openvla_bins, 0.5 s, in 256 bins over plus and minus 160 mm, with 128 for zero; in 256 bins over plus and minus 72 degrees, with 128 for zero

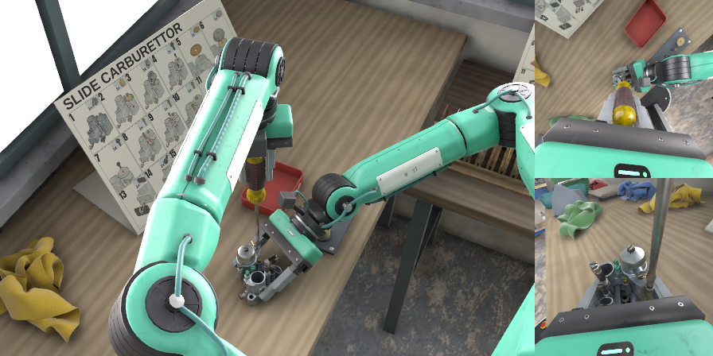R -26 179 1206, -72 70 2, -58 -61 54, 75. L -19 -9 1057, 1 68 73, 100 -6 4, 31. Base. Camera 1053, -1 -65 -76

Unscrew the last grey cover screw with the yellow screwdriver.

128 128 128 128 128 128 152 128 126 126 128 181 190 0 128 128 128
